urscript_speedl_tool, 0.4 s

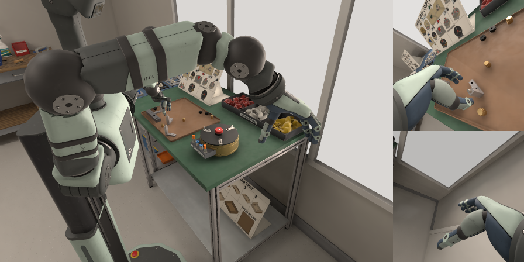R 164 304 427, 0 100 0, 100 0 6, 81, tips 13 -10 103, 18 89 104, 3 89 105, -11 90 102. L -223 670 1268, 0 100 0, -26 0 -96, 47, tips 13 -10 104, 20 -69 106, 5 -69 105, -8 -34 55. Base. Camera 762, -4 54 84, 100 7 0

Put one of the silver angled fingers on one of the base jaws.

speedl(in_tool([-0.001, 0.000, 0.000, 0.00, 0.00, 0.00]), a=5) # right
rq_move(0) # right
set_thumb([0.000, 0.000, 0.000]) # right
set_index([0.000, 0.000, 0.000]) # right
set_middle([0.000, 0.000, 0.000]) # right
set_ring([0.000, 0.000, 0.000]) # right
speedl(in_tool([-0.001, 0.000, 0.006, 0.00, 0.00, 0.00]), a=5) # left
rq_move(108) # left
set_thumb([0.000, 0.000, 0.000]) # left
set_index([0.000, 0.000, 0.000]) # left
set_middle([0.000, 0.000, 0.000]) # left
set_ring([0.000, 0.000, 0.000]) # left
set_base([0.000, 0.000, 0.000])
